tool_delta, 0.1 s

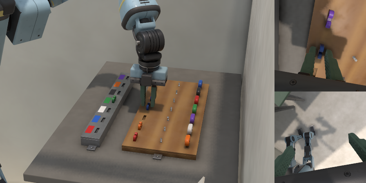R -592 388 813, 0 100 0, -72 0 -70, 110. L 44 681 1315, 0 100 0, 98 0 -21, 20. Base. Camera 720, 1 44 90, 100 -1 0

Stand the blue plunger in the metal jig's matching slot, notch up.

R500500500 L500500505500500500500 B500500500
